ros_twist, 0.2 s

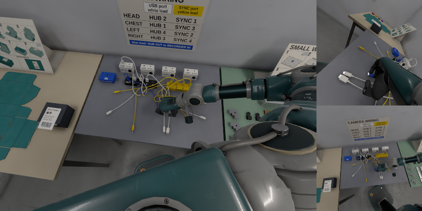R 337 -139 65, -6 5 -100, 45 89 2, 11, tips 18 28 107, 17 65 108, 6 43 75, -10 41 66, -21 39 59. Base. Head -18 65. Camera 109 -24 741, 39 -13 -91, -31 -95 0

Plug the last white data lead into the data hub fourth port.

twist: {linear: {x: -0.101, y: -0.014, z: -0.051}, angular: {x: 0.21, y: 0.44, z: 0.00}}
gripper: {position: 0.011}
thumb: {thumb_x: 0.000, thumb_y: 0.000, thumb_z: 0.000}
index: {index_x: 0.000, index_y: 0.000, index_z: 0.000}
middle: {middle_x: 0.000, middle_y: 0.000, middle_z: 0.000}
ring: {ring_x: 0.000, ring_y: 0.000, ring_z: 0.000}
little: {little_x: 0.000, little_y: 0.000, little_z: 0.000}
cmd_vel: {linear: {x: 0.000, y: 0.000}, angular: {z: 0.00}}
head: {pan: 0.00, tilt: 0.00}
